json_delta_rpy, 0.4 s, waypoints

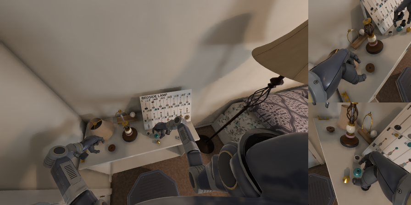R 411 -113 54, -25 29 -93, 77 64 0, 34, tips 15 13 125, 15 81 126, 6 44 74, -10 40 66, -22 39 60. L 383 271 142, -8 -19 -98, -91 42 0, 26, tips 15 -18 124, 15 -76 126, 6 -44 74, -10 -40 66, -21 -39 60. Base. Camera 107 -17 832, 62 -15 -77, -23 -97 0

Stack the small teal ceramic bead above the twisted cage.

{"right": {"position": {"x": 6.7, "y": 3.6, "z": -31.9}, "rotation": {"roll": -0.2, "pitch": -0.4, "yaw": 0.1}, "grip": 0.35, "thumb": {"thumb_x": 0.1, "thumb_y": -0.3, "thumb_z": 0.0}, "index": {"index_x": 0.0, "index_y": 0.2, "index_z": 0.0}, "middle": {"middle_x": 0.0, "middle_y": 0.0, "middle_z": 0.1}, "ring": {"ring_x": 0.0, "ring_y": 0.0, "ring_z": 0.1}, "little": {"little_x": 0.2, "little_y": 0.0, "little_z": 0.1}}, "left": {"position": {"x": 0.4, "y": -0.1, "z": -0.2}, "grip": 0.27, "thumb": {"thumb_x": 0.2, "thumb_y": 0.3, "thumb_z": 0.0}, "index": {"index_x": 0.0, "index_y": 0.1, "index_z": 0.0}, "middle": {"middle_x": 0.0, "middle_y": 0.2, "middle_z": -0.7}, "ring": {"ring_x": 0.0, "ring_y": 0.0, "ring_z": -0.5}, "little": {"little_x": 0.2, "little_y": 0.0, "little_z": 0.0}}, "base": {"forward": 0.2, "left": -0.1, "turn_left": 0.0}}
